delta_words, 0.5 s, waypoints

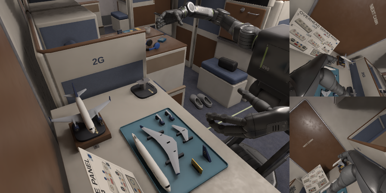R 119 284 998, -9 21 -97, -99 -9 7, 96, tips 15 -12 123, 21 106 124, 4 106 125, -13 107 122, -28 104 102. L 206 324 385, -48 16 86, 80 -33 50, 96, tips 15 12 123, 21 -106 124, 4 -106 125, -13 -107 122, -28 -104 102. Base. Camera 694, -2 60 80, 100 3 0

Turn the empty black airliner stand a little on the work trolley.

R left 8 down 4 away 1 tipaway 0t500500500 L left 8 down 2 away 1 tipaway 0t500500500 B503499500
